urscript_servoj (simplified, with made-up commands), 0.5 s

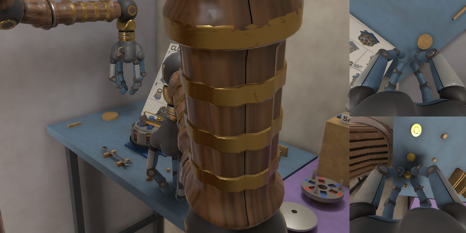R joints 8 9 -63 103 9 -107 92, 402 122 851, -1 -1 -100, 82 -57 0, 30, tips 0 -25 179, 25 0 179, 0 24 179, -25 0 179. L joints 78 55 -82 79 54 -90 -5, 614 642 933, 0 0 -100, -100 6 0, 26, tips 0 23 179, 23 0 179, 0 -23 179, -23 0 179. Torso joints 516. Base. Camera -71 -396 1307, 62 70 -36, 75 -66 1
right: servoj([0.1443, 0.1602, -1.1015, 1.7935, 0.1508, -1.8689, 1.6001])
right: rq_move(216)
right: set_thumb([0.000, -0.025, 0.179])
right: set_index([0.025, 0.000, 0.179])
right: set_middle([0.000, 0.024, 0.179])
right: set_ring([-0.025, 0.000, 0.179])
left: servoj([1.3569, 0.9557, -1.4231, 1.3773, 0.9339, -1.5747, -0.0843])
left: rq_move(221)
left: set_thumb([0.000, 0.023, 0.179])
left: set_index([0.023, 0.000, 0.179])
left: set_middle([0.000, -0.023, 0.179])
left: set_ring([-0.023, 0.000, 0.179])
set_torso([0.516])
set_base([0.000, 0.000, 0.0000])

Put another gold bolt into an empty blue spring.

right: servoj([0.1495, 0.1494, -1.1012, 1.7754, 0.1398, -1.8465, 1.5871])
right: rq_move(217)
left: rq_move(220)
left: set_thumb([0.000, 0.022, 0.179])
set_base([0.000, 0.000, -0.0005])
